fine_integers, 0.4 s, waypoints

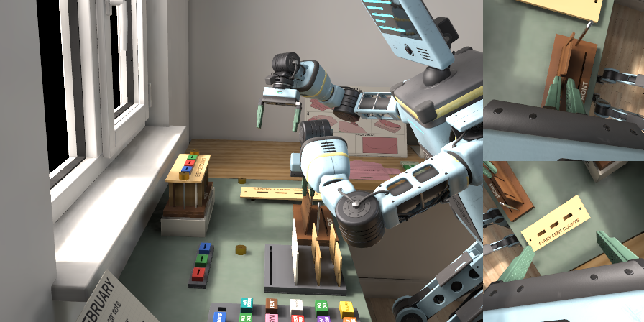R 537 -308 223, 12 34 -93, 95 -32 0, 110. L 447 -23 104, 1 -43 -90, -100 0 -1, 11. Base. Camera 572 1526 634, 4 -96 -28, -100 -5 2
53695,-30843,22282,-23509,-16855,-4418,11000,44714,-2332,10365,19794,-19751,4568,1097,0,0,0

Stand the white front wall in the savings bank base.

53758,-30936,22359,-23579,-16753,-4424,11000,44572,664,13365,19868,-19818,4519,1097,29,2,1
